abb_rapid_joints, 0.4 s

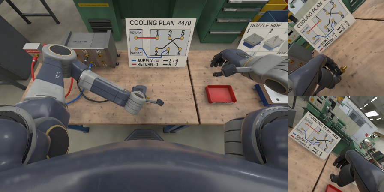R joints 106 100 -84 138 67 -48 47, 380 -300 1151, 21 0 -98, 98 0 21, 26, tips 15 26 124, 21 67 125, 4 68 126, -12 68 122, -28 70 110. L joints 14 72 -122 115 23 -84 114, 346 8 926, 0 0 -100, -99 10 0, 11, tips 16 -33 124, 21 -61 126, 4 -58 126, -13 -55 123, -27 -55 109. Torso joints 683. Base. Head 0 66. Camera 92 -2 1521, 41 0 -91, 0 -100 0
T_ROB_R: MoveAbsJ [105.5,99.6,-84.2,137.7,67.4,-47.7,46.5], vmax, fine, tool0;
T_ROB_R: g_MoveTo 26.0;
T_ROB_R: Set_thumb [14.9,26.4,124.2];
T_ROB_R: Set_index [21.3,67.0,125.1];
T_ROB_R: Set_middle [3.9,67.8,125.5];
T_ROB_R: Set_ring [-12.3,67.8,121.6];
T_ROB_R: Set_little [-28.0,69.6,109.6];
T_ROB_L: MoveAbsJ [13.7,72.2,-122.0,115.2,23.2,-84.1,114.0], vmax, fine, tool0;
T_ROB_L: g_MoveTo 11.5;
T_ROB_L: Set_thumb [15.7,-33.0,124.2];
T_ROB_L: Set_index [21.3,-60.9,125.5];
T_ROB_L: Set_middle [3.9,-58.0,125.9];
T_ROB_L: Set_ring [-12.9,-54.8,122.5];
T_ROB_L: Set_little [-27.3,-55.3,108.9];
Set_torso [683.3];
Set_base [0.0,0.0,0.0];
Set_head [0.0,65.9];

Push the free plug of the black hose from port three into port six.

T_ROB_R: MoveAbsJ [105.6,99.8,-84.0,137.7,67.7,-47.7,46.5], vmax, fine, tool0;
T_ROB_R: g_MoveTo 26.1;
T_ROB_R: Set_index [20.9,67.1,125.2];
T_ROB_R: Set_middle [3.9,67.7,125.5];
T_ROB_R: Set_ring [-12.3,67.5,121.7];
T_ROB_R: Set_little [-28.0,69.4,109.6];
T_ROB_L: MoveAbsJ [27.5,82.3,-112.6,122.3,35.7,-88.1,111.6], vmax, fine, tool0;
T_ROB_L: g_MoveTo 0.0;
T_ROB_L: Set_thumb [17.5,-55.1,115.7];
T_ROB_L: Set_index [20.3,-46.9,120.5];
T_ROB_L: Set_middle [4.4,-50.2,122.4];
T_ROB_L: Set_ring [-12.6,-53.1,121.6];
T_ROB_L: Set_little [-27.3,-54.3,108.9];
Set_head [0.0,65.8];
